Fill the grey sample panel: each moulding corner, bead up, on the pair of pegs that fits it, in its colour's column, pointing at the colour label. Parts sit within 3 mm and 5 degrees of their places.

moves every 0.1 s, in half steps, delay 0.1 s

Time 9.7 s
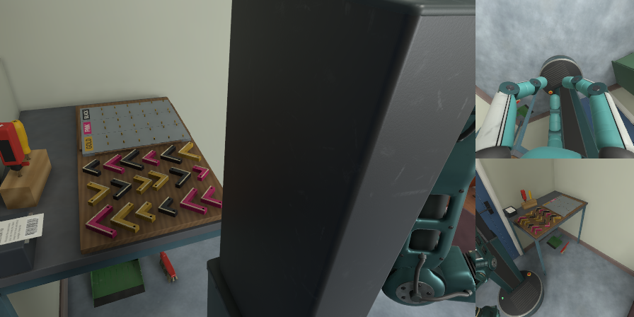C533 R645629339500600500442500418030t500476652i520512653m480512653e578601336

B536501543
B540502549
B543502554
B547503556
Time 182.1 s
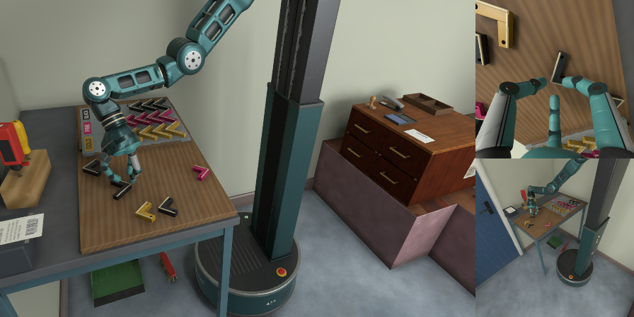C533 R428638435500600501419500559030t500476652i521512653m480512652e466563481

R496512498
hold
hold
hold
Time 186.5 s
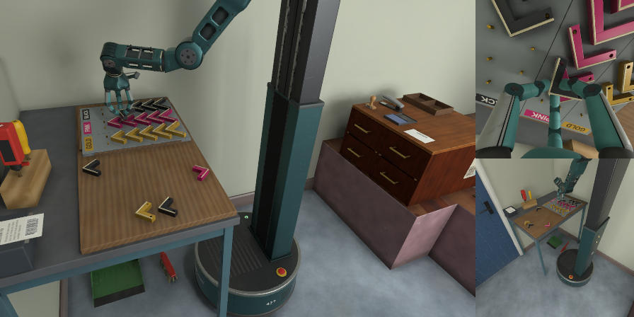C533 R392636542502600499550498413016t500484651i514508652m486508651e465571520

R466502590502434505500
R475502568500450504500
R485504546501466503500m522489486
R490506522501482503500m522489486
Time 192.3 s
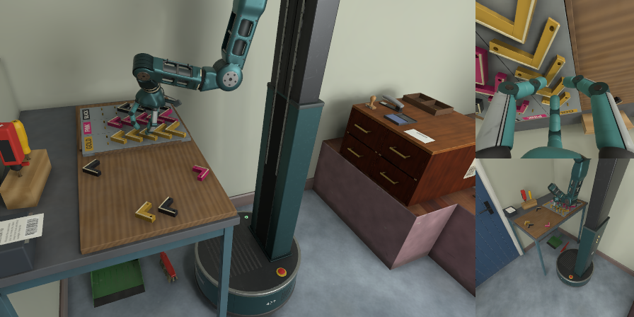C533 R430635499464593490454473416032t500476652i521512653m479512653e504586512

R585500425438580517500
R576502430438588497500
R573502431439592480500
R575500432446590464500
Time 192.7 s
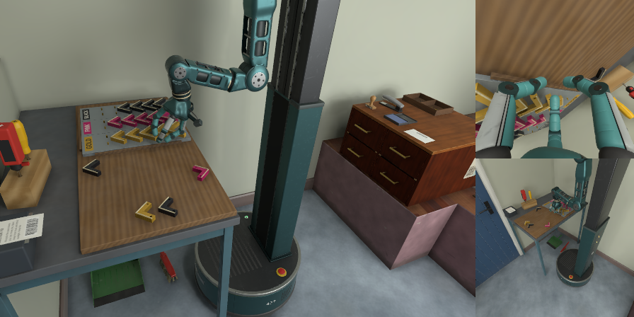C533 R447634484451585480418447477032t500476652i521512653m479512653e520586518

R581502433457586449500
R587504429474578439500
R593506425492566433500
R590508428511548439500
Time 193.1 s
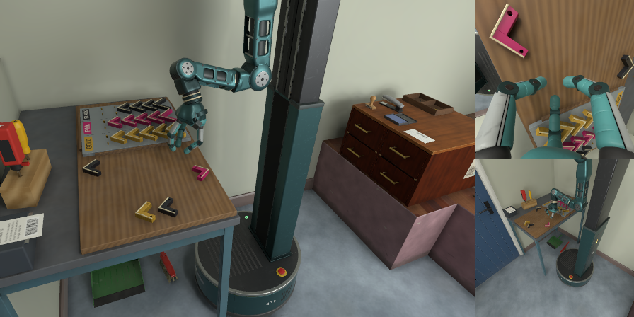C533 R466635470478597487408484537032t500476652i521512653m479512653e518586518

R584510436523534451500
R567508451517528470500
R549506467504526486500
R528510481498518495500
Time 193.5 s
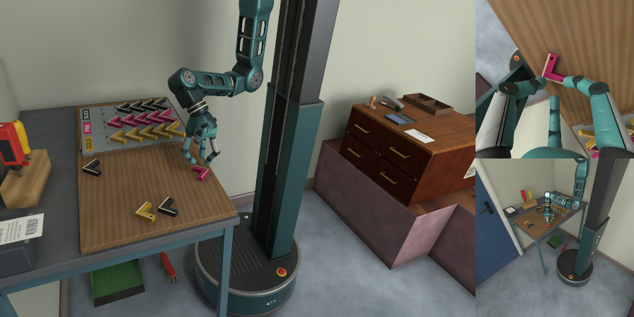C533 R481637460500600501417499556032t500476652i521512653m479512653e514587515

R511514494498508499500
R502514496
R499512497
R499506497498500499500
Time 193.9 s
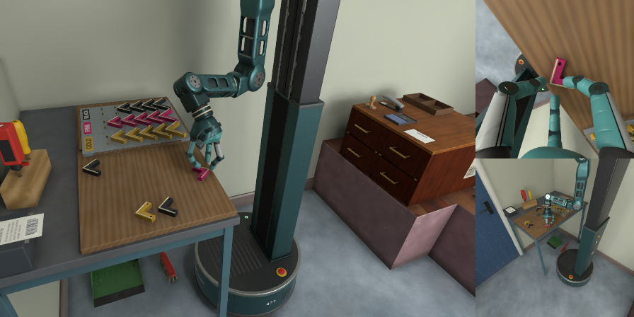C533 R483640459500600501419500559032t500476652i521512653m479512653e515587516

hold
hold
hold
hold
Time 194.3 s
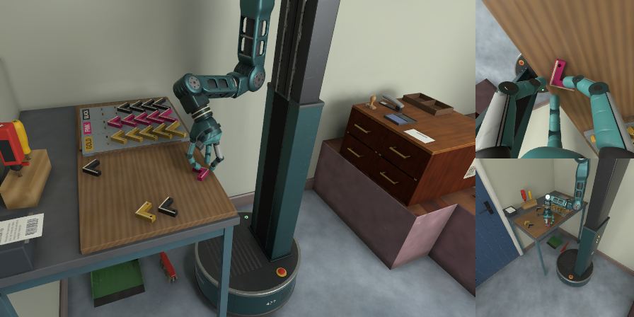C533 R483640459500600500419500559032t500476652i521512653m479512653e515587516

hold
R496508498
R494516498t500502501i497498500m503498500
R496520498t500504501i495497500m505497500
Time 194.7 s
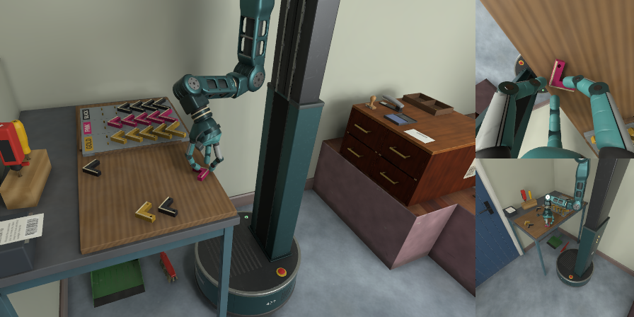C533 R483642458500600500419500559032t500476652i521512653m479512653e515587516

R498520499t500504500
R500516500t500506500i495497500m505497500
R500510500t500506500i495497500m505497500
R500506500t500505500i495497500m505497500
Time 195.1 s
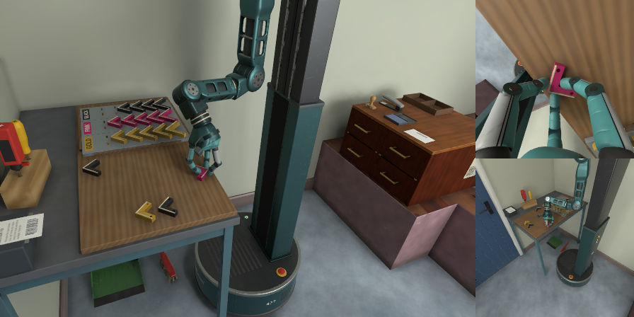C533 R482645458500600500419500559020t500482653i516509653m484509653e514587516

Rt500503498i495497497m506497497
Rt500510494i486492491m515492491
R500500500t500517490i478487485m523487484
R500492500t500519490i476486484m524486484
R500480500t500517491
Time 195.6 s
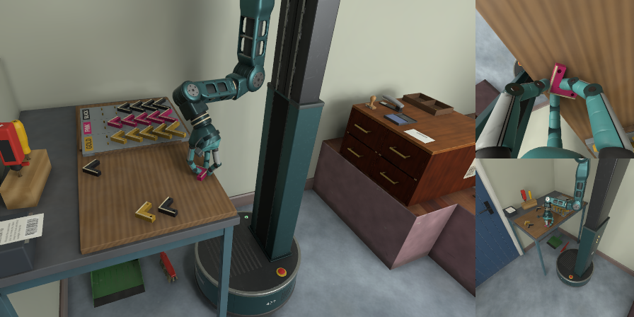C533 R482645458500600500419500559016t500484651i515508652m486508652e515587516

R500470500m523487485
R497464503500498500500
R483466510499488502500
R465472520496476505500
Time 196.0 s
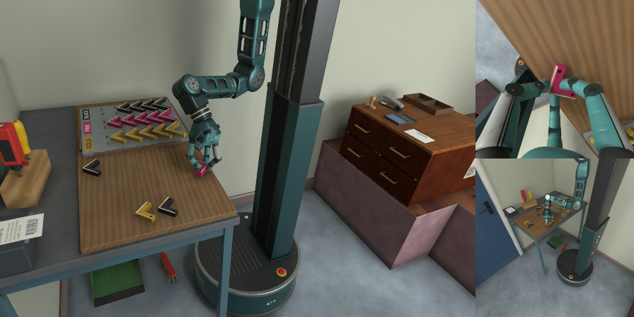C533 R482639459500600500418500558016t500484651i514508652m487508652e514587515

R439480539483468523500
R418486554473462543500
R412490562482450557500
R414490559496438566500
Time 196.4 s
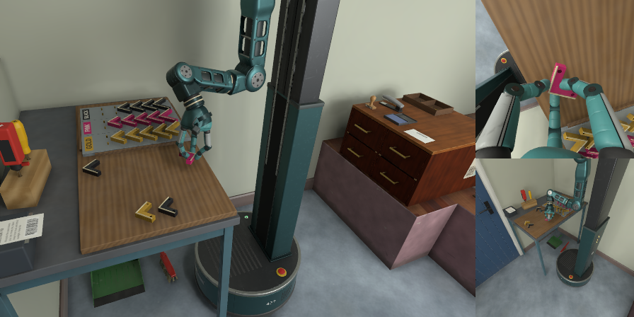C533 R467634467480597484408487536016t500484651i514508652m487508652e519587518

R419492552514426563500
R423494547530420557500
R424496544543416547500
R425496542552414536500
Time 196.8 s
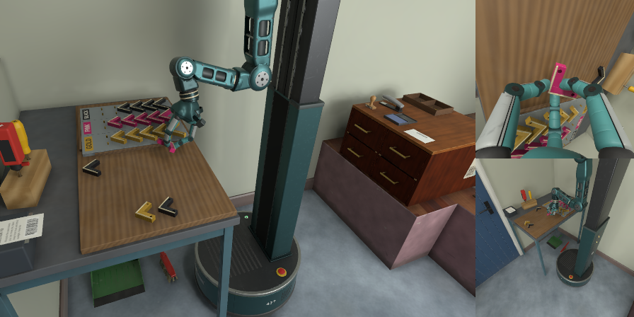C533 R449632478453584474417448481016t500484651i514508652m487508652e519586518

R424496544558412521500
R422496545560416507500
R412498547560422487500
R405502548557430470500
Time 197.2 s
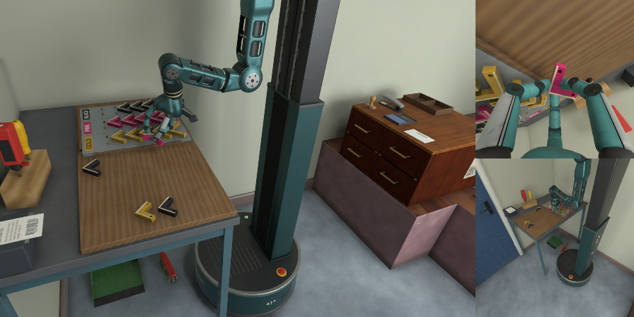C533 R433632488459589479456461419016t500484651i514508652m487508652e505586511

R406504546543444460500
R411506544532458455500
R412506547524458460500
R404506556516438479500
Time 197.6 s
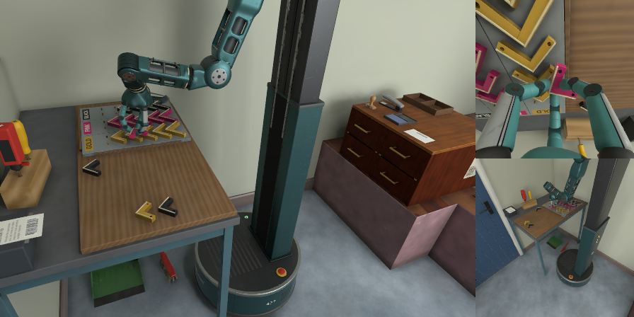C533 R415633498493600496486495401016t500484651i514508652m487508652e476577503

R395510561508418492500
R392510564503410499500
R395506561501410503500
R404504555500418504500
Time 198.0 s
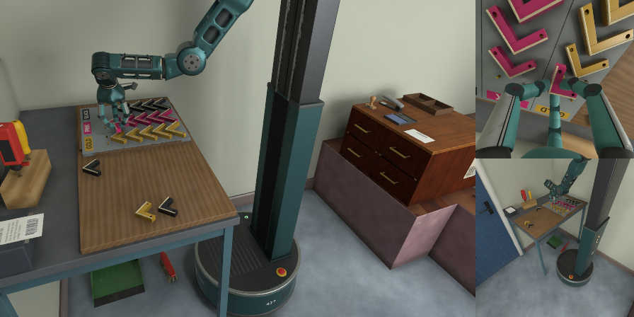C533 R393635512502600500543499410016t500484651i514508652m487508652e463569508

R420502544500434504500m523488484
R441502531500452504500m523488484
R463504519500468504500m523488484
R482510507498484504500m523488485
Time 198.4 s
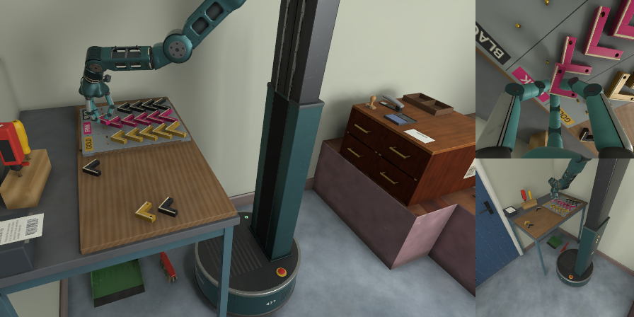C533 R378636520501600500577499437015t500484651i514508652m487508652e455563512

R493512501499494502500m523488485
R498510499m523488485
R498508499i476486484m523488485
R500504500499500502500m523489485
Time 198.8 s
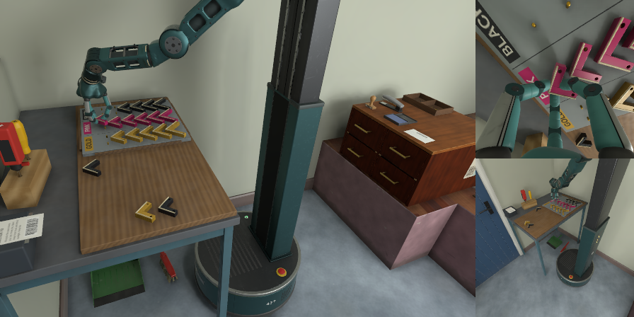C533 R377638521501600500580500441015t500484651i514508652m487508652e454561513

R500500500m523489485
Rm523489485
Rm523489485
Rm523489485
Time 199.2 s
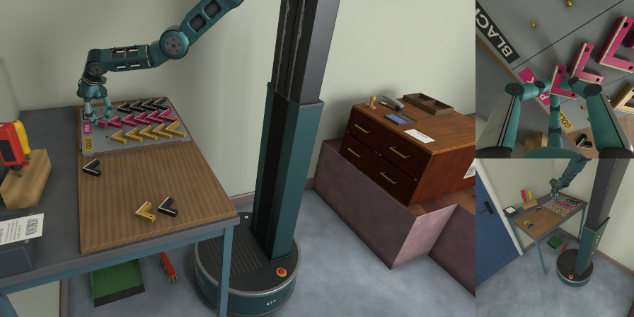C533 R377639521500600500580500441015t500484651i514508652m487508652e454562513

Rm523489485
Rm523489485
Rm523489485
Rm523489485
R500498500m523489485
Rm523489485e503514499
Rm523489485e506528501
Rm523489486e508538501
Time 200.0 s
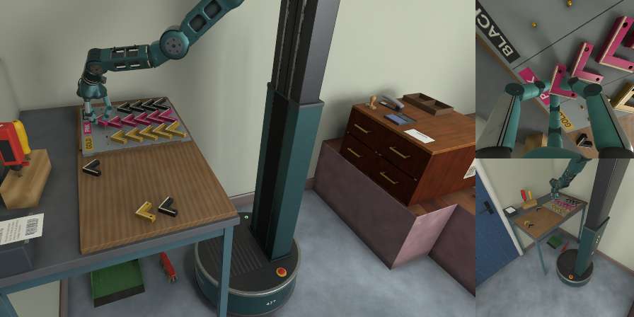C533 R376639521500600500580500440015t500484651i514508652m487508652e455565513

Rm523489486e506540501
Rm523489486e506542501
Rm523489485e504542500
Rm523489485e502542501
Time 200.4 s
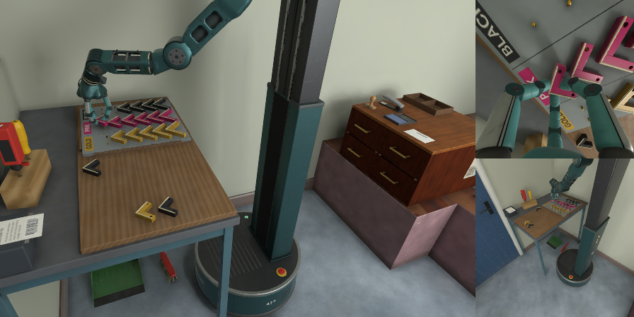C533 R377639521500600500580500441015t500484651i514508652m487508652e457574513

Rm523489485e500542500
Rm523489485e500540500
R500500500m523489485e498536499
Rm523489485e496530500
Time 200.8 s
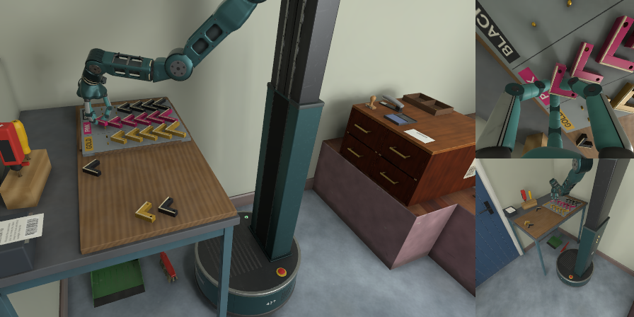C533 R376639521500600500580500441015t500484651i514508652m487508652e457583513

R500500500m523489485e496524500
Rm523489485e497516501
R500502500m523489485
Rm523489485
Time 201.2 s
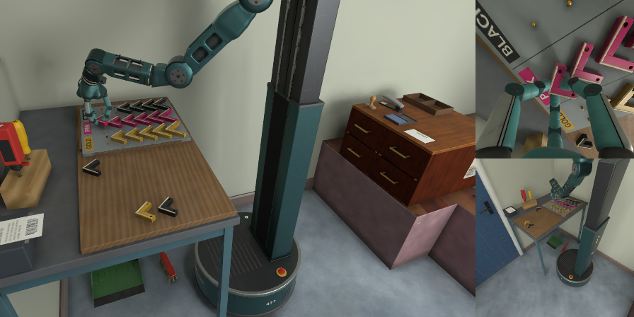C533 R376639521500600500580500441015t500484651i514508652m487508652e457586513

Rm524490485
R500500500m524490485
Rm524490485
Rm524490485
Rt501516492m524490485
R498502499500496500500m524490485
R498504499m524490485
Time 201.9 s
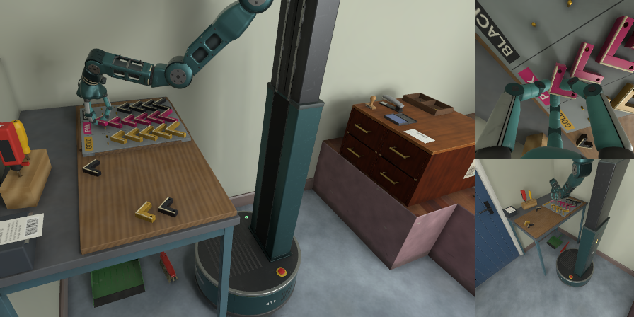C533 R376639521500600500581500441015t500484651i514508652m487508652e456586513

R500510500m524490485
R500512500m524490485
R500512500m524490485
R500512500i476486483m524490485
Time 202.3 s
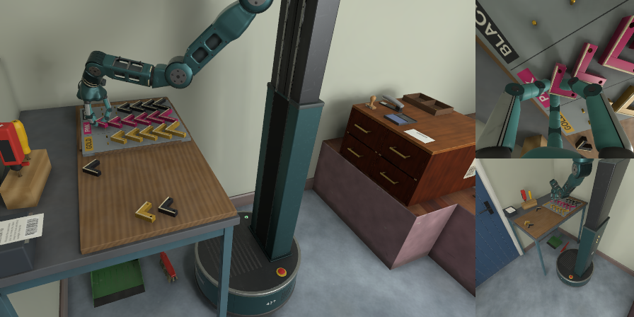C533 R376641521500600500581500442015t500484651i514508652m487508652e457586513

R500510500m524490485
R500508500m524490485
Rt501516492i476486484m524490485
Rt501516492m524490485
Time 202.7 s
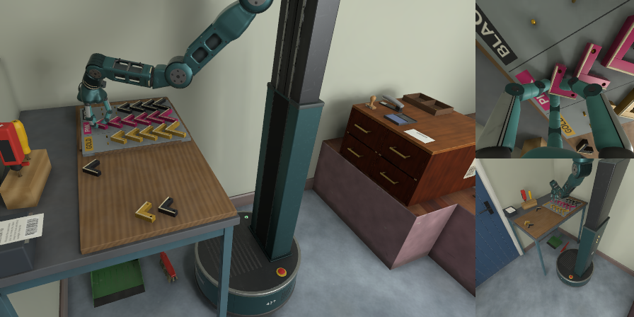C533 R376643521500600500581500442015t500484652i514508652m487508652e456586513

Rt501516492m524490485
Rt501516492m524490485
Rt501516492m524490485
Rt501516492m524490485
Rt501516492m524490485
Rt501516492m524490485
Rt500510495i485491491m515494492
Rt500502499i497498499m503499499
Rt500499500i501500500m499500500
Rt500499500i501501500m499501500
Rt500498500i502501500m499501500
hold
Rt500498500i502501500m499501500
Rt500499500m499501499
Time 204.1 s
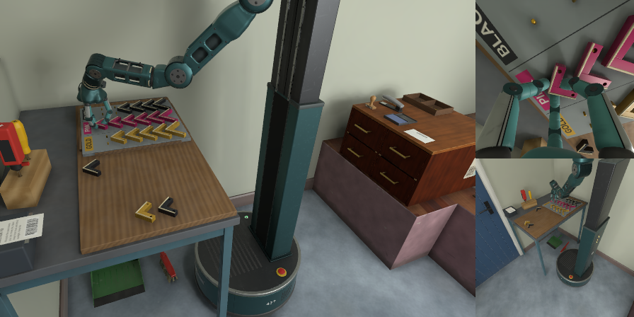C533 R376643521500600500581500442021t500480652i516509651m484509652e456586513

R502498501t500497500i505503500m497502499
R502490501t500497500i507504501m496502500
R500482500t500497500i508504501
R501474498i506504501
R504472491i501501500m498501500
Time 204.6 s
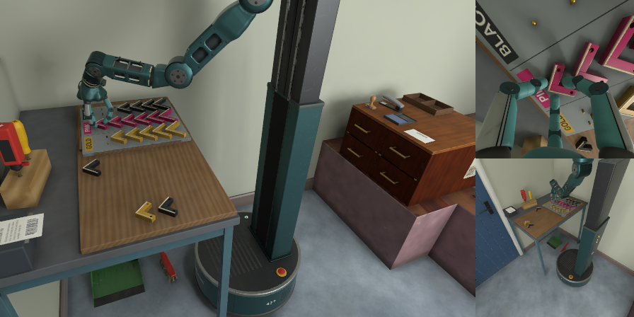C533 R376639521500600500581500442031t500477652i523513652m480511652e457586513

R515482476t500499500i499499500
R530492452
R547498422i498499500
R559498399
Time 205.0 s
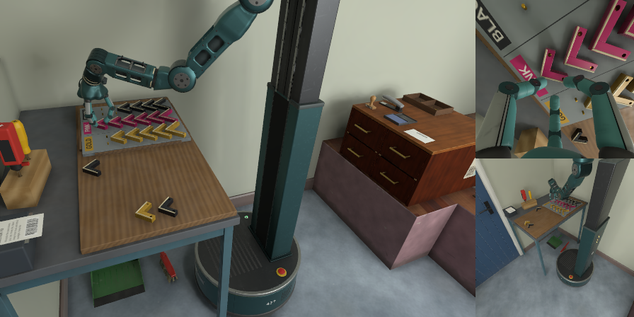C533 R382637511500600500581500442032t500476652i522513652m479512652e462590509

R567500391
R567500390
R567500390
R566500387
